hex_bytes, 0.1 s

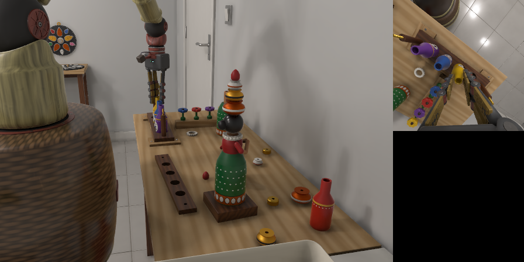R -151 333 1314, 0 100 0, -78 0 62, 26. Camera 450, 0 34 94, 100 -1 0

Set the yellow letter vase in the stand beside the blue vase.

8087FD802800800800B9E
